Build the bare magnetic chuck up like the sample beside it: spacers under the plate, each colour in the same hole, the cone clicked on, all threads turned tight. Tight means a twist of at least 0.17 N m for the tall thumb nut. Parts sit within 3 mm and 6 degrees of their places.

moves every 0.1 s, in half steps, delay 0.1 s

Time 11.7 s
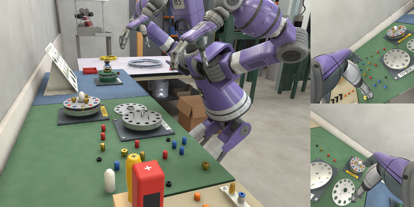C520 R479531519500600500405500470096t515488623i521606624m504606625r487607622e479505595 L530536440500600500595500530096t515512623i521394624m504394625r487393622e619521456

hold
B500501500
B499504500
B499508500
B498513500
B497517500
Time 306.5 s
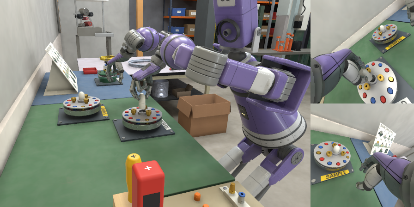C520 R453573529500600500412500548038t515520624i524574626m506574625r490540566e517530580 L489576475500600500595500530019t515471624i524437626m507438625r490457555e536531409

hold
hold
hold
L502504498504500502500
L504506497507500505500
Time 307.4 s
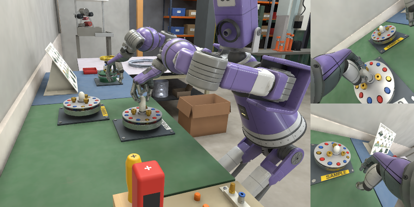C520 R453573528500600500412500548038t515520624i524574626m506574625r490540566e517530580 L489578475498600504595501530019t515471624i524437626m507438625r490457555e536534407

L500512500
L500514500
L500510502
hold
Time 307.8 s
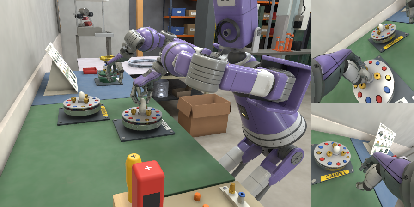C520 R453573529500600500412500548038t515520624i524574626m506574625r490540566e517530580 L489581475498600504595501530019t515471624i524437626m507438625r490457555e535535407

L500500500
hold
hold
L500508500t503476492i498514495m499510496
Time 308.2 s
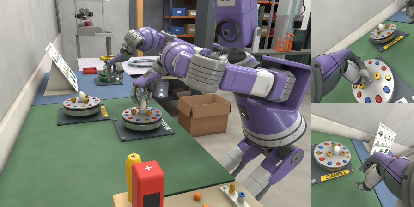C520 R453573529500600500412500548038t515520624i524574626m506574625r490540566e517530580 L489581475498600504595501530019t515471624i524437626m507438625r490457555e535536407

L500514500
L500518500
L500516500
L500516500
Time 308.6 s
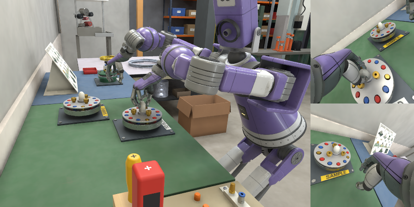C520 R453573529500600500412500548038t515520624i524574626m506574625r490540566e517530580 L489584475498600504595501530019t515471624i525438625m506438625r490457555e535537407

L500514500
L500516500e500502498
L500520500e500500500
L500524500e498510498
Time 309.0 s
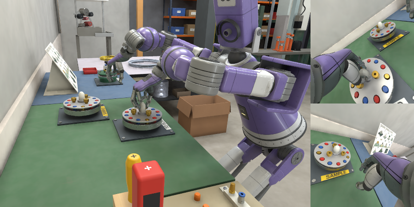C520 R453573529500600500412500548038t515520624i524574626m506574625r490540566e517530580 L489585475497600504595502530018t515471624i525438625m506438624r490457555e535538407

L500526500e498512498
hold
hold
L500512500
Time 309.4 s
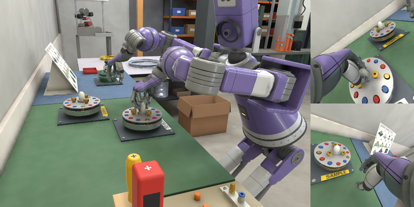C520 R454573529500600500412500548038t515520624i524574626m506574625r490540566e517530580 L489586475497600504595502530018t515472624i525438625m506438624r490457555e535538407

L502504500
L500496500
L500492500
L500490500
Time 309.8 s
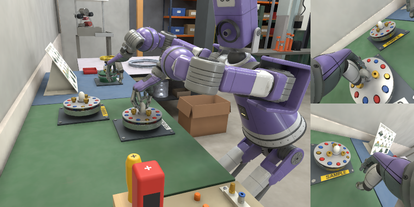C520 R453573529500600500412500548038t515520624i524574626m506574625r490540566e517530580 L489586475498600504595501530019t515472624i525438625m506438625r490457555e535537407

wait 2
Lt501487497i498506498m500505498
L500492500500502500500t500499500i500500501m500501500
Lt500501500i500499500m500499500
Lt500501500i500499500m500498500
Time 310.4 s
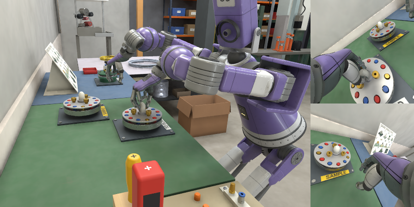C520 R453573529500600500412500548038t515520624i524574626m506574625r490540566e517530580 L489585475498600504596501529021t515473625i525437626m506438625r490457555e535537407

Lt500501499i500498499m500498499
L502494500500500500500t500502499i500497499m500497499
L502470500t501508500i500491500m500492500r500501504
L503448492t501512500i500487500m500487501r500503506
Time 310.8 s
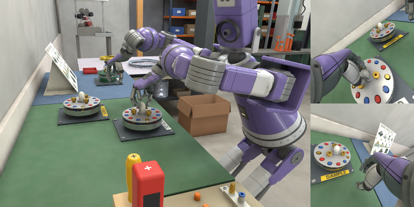C520 R453573529500600500412500548038t515520624i524574626m506574625r490540566e517530580 L489583475498600504596501529026t514475624i525434625m506434624r490457556e535537407

L513448457t500515500i499483500m500483501r500503507
L524460420t500510500r500501506e547482429
L530464401r500500504e561486419
L530466401500498500500r500499503e567494418
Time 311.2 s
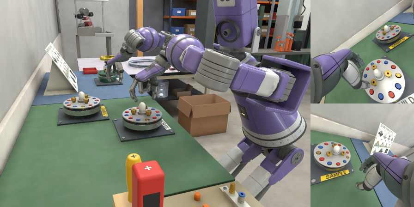C520 R453573529500600500412500548038t515520624i524574626m506574625r490540566e517530580 L493573463498600504596501529058t515490624i524416625m506417626r490460564e541532399

L530474405e568502426
L526484419r500500501e562504439
L516492450e539504465
L504496480
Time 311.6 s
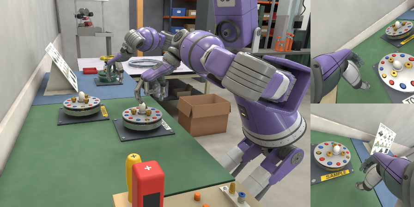C520 R453573528500600500412500548038t515520624i524574626m506574625r490540566e517530580 L499568445497600504595501530060t515491624i524415625m506416626r490460566e555532383

hold
hold
hold
hold
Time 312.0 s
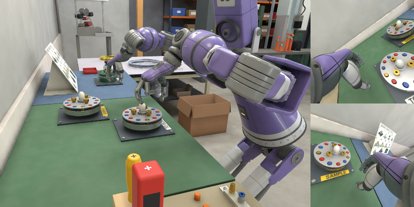C520 R453573529500600500412500548038t515520624i524574626m506574625r490540566e517530580 L499568444498600504595501530060t515491624i524415625m506416626r490460566e557532382

hold
hold
hold
hold
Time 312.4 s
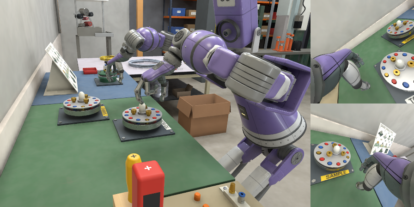C520 R453573529500600500412500548038t515520624i524574626m506574625r490540566e517530580 L499568444498600504595501530060t515491624i524415625m506416626r490460566e557532382

hold
hold
hold
hold
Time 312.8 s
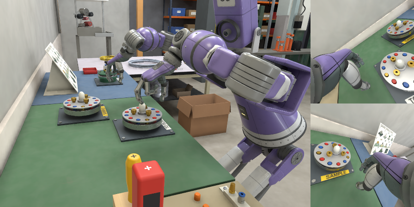C520 R453573529500600500412500548038t515520624i524574626m506574625r490540566e517530580 L499568444498600504595501530060t515491624i524415625m506416626r490460566e557532382

done
